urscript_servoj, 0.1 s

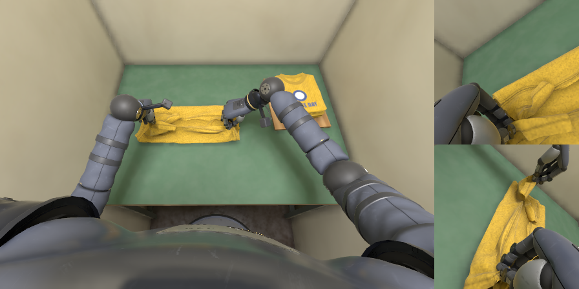R joints 37 11 -44 71 64 -73 -63, 518 4 848, 2 1 -100, -8 100 1, 0, tips 16 52 120, 22 58 127, 3 53 125, -13 49 122, -28 51 109. L joints 1 21 -5 113 6 -82 30, 479 297 879, -6 -2 -100, -95 -32 7, 0, tips 17 -48 121, 16 -59 126, 4 -53 124, -12 -50 122, -27 -52 109. Torso joints 795. Base. Head 7 63. Camera 112 8 1486, 45 6 -89, 13 -99 0
servoj([0.6497, 0.1867, -0.7685, 1.2311, 1.1176, -1.2812, -1.1007]) # right
rq_move(255) # right
set_thumb([0.016, 0.052, 0.120]) # right
set_index([0.022, 0.058, 0.127]) # right
set_middle([0.003, 0.053, 0.125]) # right
set_ring([-0.013, 0.049, 0.122]) # right
set_little([-0.028, 0.051, 0.109]) # right
servoj([0.0253, 0.3652, -0.0848, 1.9681, 0.0988, -1.4354, 0.5189]) # left
rq_move(255) # left
set_thumb([0.017, -0.048, 0.121]) # left
set_index([0.016, -0.059, 0.126]) # left
set_middle([0.004, -0.053, 0.124]) # left
set_ring([-0.012, -0.050, 0.122]) # left
set_little([-0.027, -0.052, 0.109]) # left
set_torso([0.795])
set_base([0.000, 0.000, 0.0000])
set_head([0.1307, 1.1034])

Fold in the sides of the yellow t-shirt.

servoj([0.6760, 0.1565, -0.7633, 1.1430, 1.1225, -1.2639, -1.1300]) # right
set_thumb([0.019, 0.073, 0.107]) # right
set_index([0.019, 0.035, 0.117]) # right
set_middle([0.005, 0.045, 0.121]) # right
set_ring([-0.013, 0.048, 0.122]) # right
servoj([0.0772, 0.3617, -0.1002, 1.8697, 0.1133, -1.3897, 0.4936]) # left
set_thumb([0.020, -0.072, 0.107]) # left
set_index([0.020, -0.037, 0.117]) # left
set_middle([0.005, -0.046, 0.121]) # left
set_base([0.000, 0.000, -0.0002])
